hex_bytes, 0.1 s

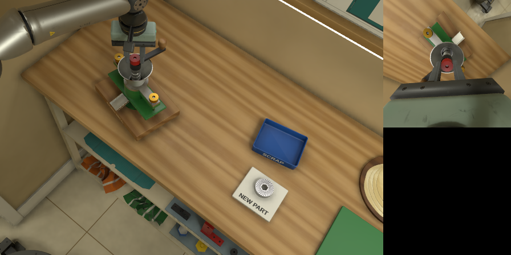R -78 822 673, 0 100 0, -100 0 -5, 28. Base. Camera 1052, 8 87 49, 100 -10 0

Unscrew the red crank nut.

7F67F97FF80080153CFFF800800800
